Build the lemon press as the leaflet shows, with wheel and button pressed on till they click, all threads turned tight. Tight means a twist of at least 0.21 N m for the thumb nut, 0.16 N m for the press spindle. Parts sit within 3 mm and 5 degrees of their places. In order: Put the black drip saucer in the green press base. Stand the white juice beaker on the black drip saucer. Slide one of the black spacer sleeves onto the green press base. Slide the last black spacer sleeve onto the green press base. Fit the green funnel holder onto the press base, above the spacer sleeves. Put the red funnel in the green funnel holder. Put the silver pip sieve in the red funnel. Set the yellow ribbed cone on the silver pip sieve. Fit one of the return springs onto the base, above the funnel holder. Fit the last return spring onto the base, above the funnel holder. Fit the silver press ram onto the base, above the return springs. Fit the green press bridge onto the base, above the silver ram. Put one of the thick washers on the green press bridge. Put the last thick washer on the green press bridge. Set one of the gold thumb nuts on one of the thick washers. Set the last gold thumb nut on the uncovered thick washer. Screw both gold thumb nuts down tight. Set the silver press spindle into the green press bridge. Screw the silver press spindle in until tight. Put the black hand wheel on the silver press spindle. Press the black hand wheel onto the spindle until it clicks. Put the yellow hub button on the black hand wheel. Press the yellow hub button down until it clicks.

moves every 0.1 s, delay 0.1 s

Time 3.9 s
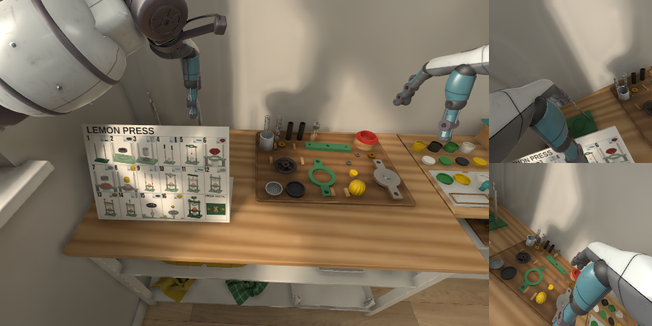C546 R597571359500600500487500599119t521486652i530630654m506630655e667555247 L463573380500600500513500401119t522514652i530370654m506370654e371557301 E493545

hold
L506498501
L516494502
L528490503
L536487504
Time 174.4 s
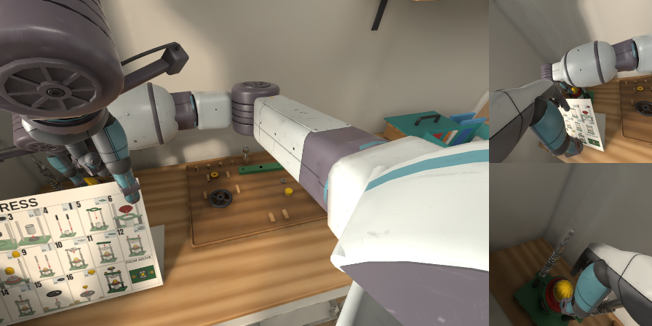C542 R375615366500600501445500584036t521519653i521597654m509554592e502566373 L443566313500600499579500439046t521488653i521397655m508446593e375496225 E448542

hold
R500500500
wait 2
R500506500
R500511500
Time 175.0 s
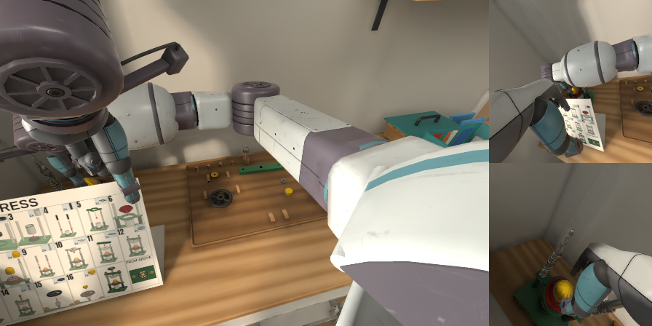C542 R375615366500600501445500584036t521519653i521597654m509554592e502566373 L443566313500600499579500439046t521488653i521397655m508446593e375496225 E448542

R500514500
R500513500t500503500i500498500
R501511500t500506500i500495500
R501507500
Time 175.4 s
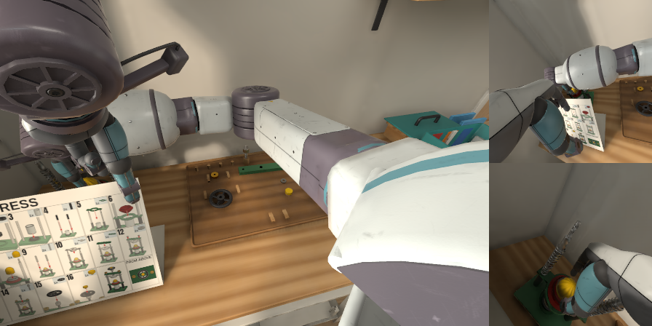C542 R375620366500600500445500584035t521520653i521596654m509554592e502569373 L443566313500600499579500439046t521488653i521397655m508446593e375496225 E448542

R500504500t501504500i501495500
Rt501503500i501495500
Rt500499500i500499500
Rt500503500i500497500m500500499
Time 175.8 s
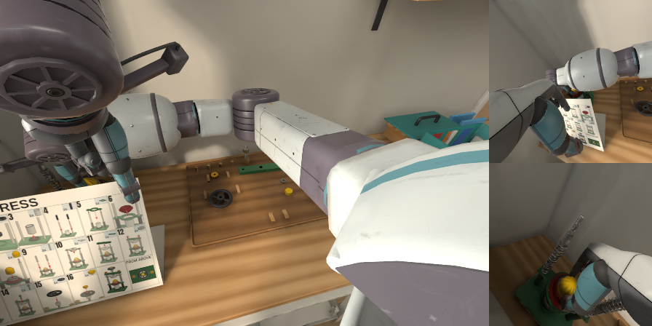C542 R375622366500600501445500584028t521524653i522591655m509554592e502570373 L443566313500600499579500439046t521488653i521397655m508446593e375496225 E448542

Rt501507499i501494499m500499496
Ri501493499
Rt501508499i501492499m500500496
Rm500500496
Rm500500496
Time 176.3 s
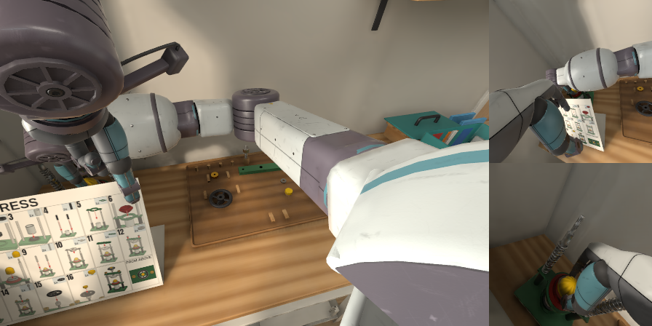C542 R375622366500600501445500584026t521526653i522590655m509554587e502570373 L443566313500600499579500439046t521488653i521397655m508446593e375496225 E448542

Ri501492499m500500496
R500501501m500500496
R500501502
R500500503m500501497
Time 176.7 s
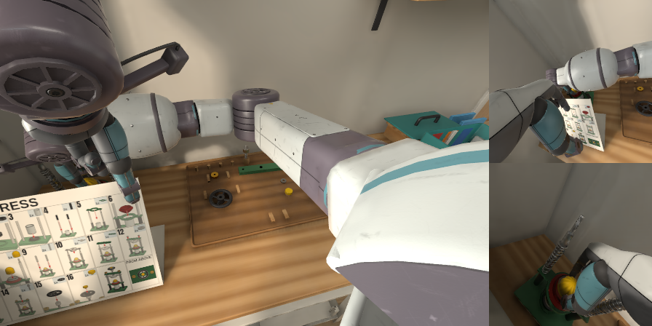C542 R375622366500600501445500584026t521526653i522590655m509554582e502570373 L443566313500600499579500439046t521488653i521397655m508446593e375496225 E448542

hold
R500501501t500506499i501494499
Rt500502500i500498500m500499501
Rt500499500i500501500
hold
Rt500499500i500501500
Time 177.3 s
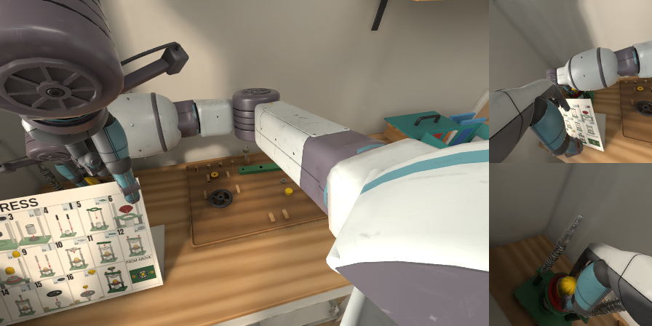C542 R375622367500600501445500584028t522524653i522592655m509554581e502570373 L443566313500600499579500439046t521488653i521397655m508446593e375496225 E448542

Rt500499500i500501500
Rt500497500i499503500
Rt500494500i499505500m500500504
Rt500495500i500504500m500500508
Rt500498500m500500508
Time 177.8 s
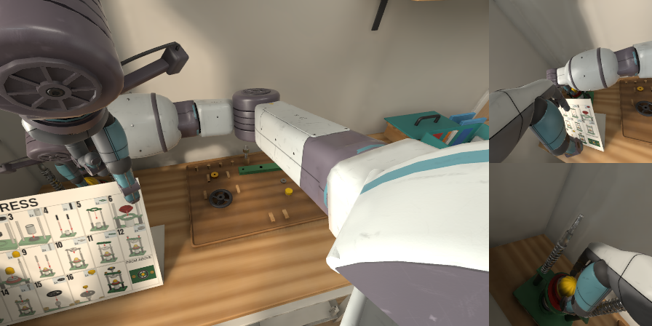C542 R375623367500600501445500584035t521520653i521596655m509554583e502570373 L443566313500600499579500439046t521488653i521397655m508446593e375496225 E448542

Ri500501500m500501506
Rm499501504
hold
Rm500500502
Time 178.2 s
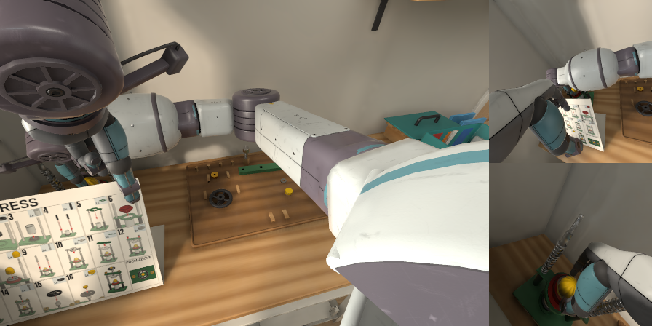C542 R375622367500600501445500584037t521519653i521597655m508554592e502570373 L443566313500600499579500439046t521488653i521397655m508446593e375496225 E448542

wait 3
R500498500
R500491500e500493502
R500482500e499489503
R501472500e499486503
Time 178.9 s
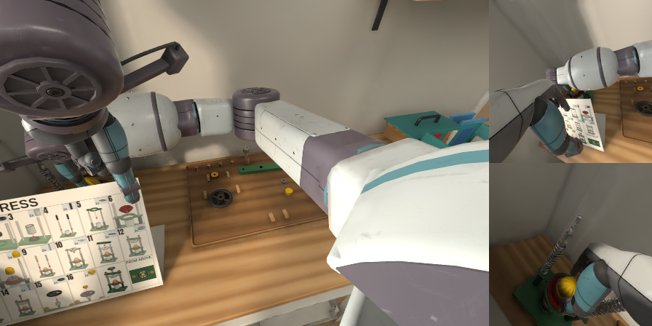C542 R375621367500600501445500584037t521519653i521597655m509554593e502569373 L443566312500600499579500439046t521488653i521397655m508446593e375496225 E448542

R503464501e500483503
R508454503e505479505
R514448507t500498500i500502500e510477507
R521446512500500500500t500495500i500505500e518475509
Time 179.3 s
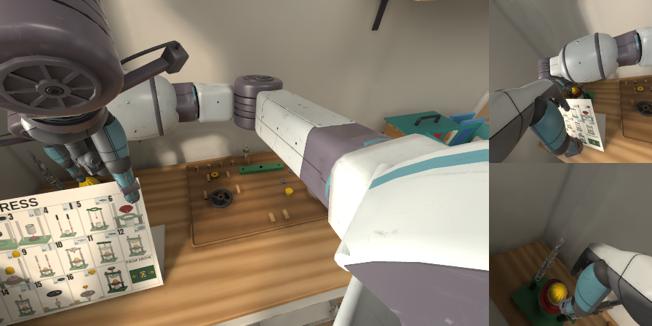C542 R377606367500600501445499584037t521519653i521597655m509554593e504561375 L443566313500600499579500439046t521488653i521397655m508446593e375496225 E448542

R528448517t500492500i500508500e525476510
R535457520t500490500i500510500e533480510
R541469523500501499500t500489500i500511500
R548481525500505500500t500488500i500511500
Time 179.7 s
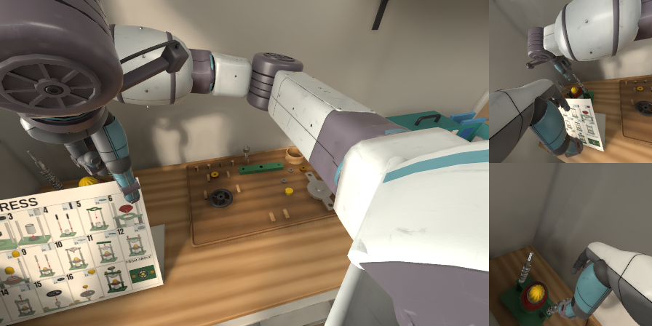C542 R389584374499600501445499584049t521511653i521606655m509554593e514551379 L443565312500600499579500439046t521488653i521397655m508446593e375496225 E448542

R554493524499509500500t500489500i500510500
R558503522499512499500e550498504
R561510518500514499500e552499502
R561515515500516499500t500499500e552501500
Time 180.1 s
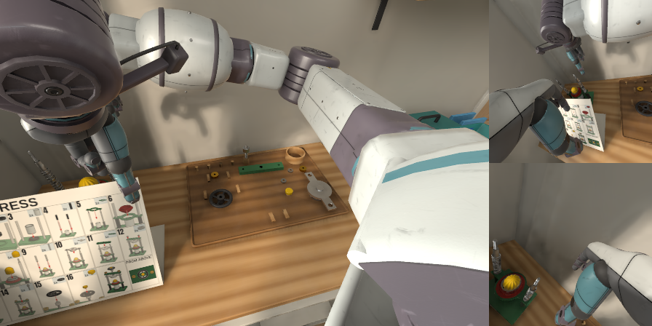C542 R411579384499600501456499590069t521497653i521619655m509554593e535550382 L443566312500600499579500439046t521488653i521397655m508446593e375496225 E448542

R561518512500518499500
R561518510500519499500
R561520508500520499500
R561520506499521499500
